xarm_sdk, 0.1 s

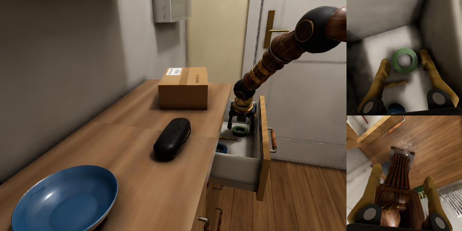R 365 13 409, 0 0 -100, 0 -100 0, 100. L 637 110 34, 28 -29 -91, -71 -71 0, 72. Camera 60 688 486, 81 -38 -45, -45 -89 -4
right.set_servo_cartesian([365.1, 12.5, 409.0, 179.8, 0.1, 0.1])
right.set_gripper_position(850)
left.set_servo_cartesian([637.3, 110.1, 34.4, 179.7, -23.8, -45.0])
left.set_gripper_position(616)

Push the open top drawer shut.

right.set_servo_cartesian([364.8, 12.4, 409.1, 179.9, 0.0, 0.1])
left.set_servo_cartesian([630.7, 114.6, 88.6, 179.5, -23.8, -44.9])
